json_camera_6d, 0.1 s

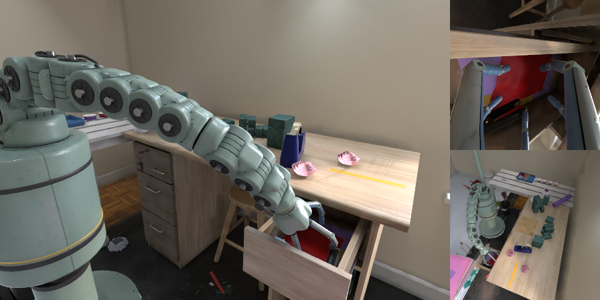R 238 253 700, 49 62 61, 87 -42 -27, 110, tips 0 -62 192, 58 -19 191, 36 50 191, -36 49 192, -58 -19 191. Camera 523, 0 -94 -34
{"arm": {"position": [0.238, 0.253, 0.700], "rotation": [-0.084, -0.662, 0.744, 0.866, -0.418, -0.274], "gripper": 0.110, "thumb": [0.000, -0.062, 0.192], "index": [0.058, -0.019, 0.191], "middle": [0.036, 0.050, 0.191], "ring": [-0.036, 0.049, 0.192], "little": [-0.058, -0.019, 0.191]}}

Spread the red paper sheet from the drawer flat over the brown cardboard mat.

{"arm": {"position": [0.239, 0.252, 0.701], "rotation": [-0.084, -0.662, 0.745, 0.866, -0.418, -0.274], "gripper": 0.120, "thumb": [0.000, -0.067, 0.192], "index": [0.063, -0.020, 0.191], "middle": [0.039, 0.054, 0.191], "ring": [-0.039, 0.054, 0.192], "little": [-0.063, -0.020, 0.191]}}
